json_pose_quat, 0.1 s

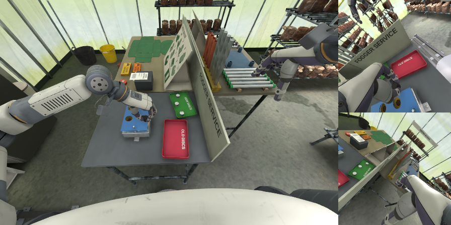R 398 -345 311, 0 0 -100, 100 0 0, 96, tips 15 -12 123, 21 106 124, 4 106 125, -13 107 122, -28 104 102. L 428 62 140, 0 0 -100, -2 100 0, 11, tips 16 -33 124, 24 -56 125, 5 -62 125, -10 -43 56, -22 -41 51. Base. Head -6 52. Camera 125 -8 557, 61 -6 -79, -10 -99 0
{"right": {"position": [0.398, -0.345, 0.311], "rotation": [0.000, 0.707, 0.707, 0.000], "gripper": 0.096, "thumb": [0.015, -0.012, 0.123], "index": [0.021, 0.106, 0.124], "middle": [0.004, 0.106, 0.125], "ring": [-0.013, 0.107, 0.122], "little": [-0.028, 0.104, 0.102]}, "left": {"position": [0.428, 0.062, 0.140], "rotation": [0.000, -0.011, 1.000, 0.002], "gripper": 0.011, "thumb": [0.016, -0.033, 0.124], "index": [0.024, -0.056, 0.125], "middle": [0.005, -0.062, 0.125], "ring": [-0.010, -0.043, 0.056], "little": [-0.022, -0.041, 0.051]}, "base": [0.000, 0.000, 0.000], "head": [-0.102, 0.909]}

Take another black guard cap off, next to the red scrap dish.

{"left": {"position": [0.428, 0.040, 0.114], "rotation": [0.001, 0.196, 0.981, 0.002], "gripper": 0.000, "thumb": [0.018, -0.047, 0.119], "index": [0.022, -0.049, 0.122], "middle": [0.005, -0.052, 0.120], "ring": [-0.011, -0.043, 0.056], "little": [-0.021, -0.041, 0.051]}}
